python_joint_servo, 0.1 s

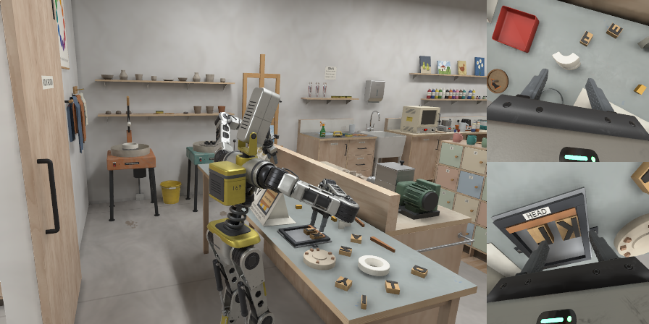R joints 60 57 -69 120 -94 98 77, 320 -213 70, -23 4 -97, -26 -96 2, 74. L joints -28 133 15 96 -78 47 23, 532 415 255, 48 19 -86, -5 -97 -25, 70. Torso joints 472. Base. Camera -835 -1272 745, 54 81 -23, 83 -55 2
right.servo_j([1.039, 0.991, -1.212, 2.102, -1.640, 1.710, 1.342])
right.gripper.move(0.074)
left.servo_j([-0.487, 2.328, 0.267, 1.676, -1.356, 0.827, 0.396])
left.gripper.move(0.070)
torso.move(0.472)
base.move(0.000, 0.000, 0.000)

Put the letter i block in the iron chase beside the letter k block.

right.servo_j([0.988, 1.217, -1.192, 2.241, -1.733, 1.628, 1.313])
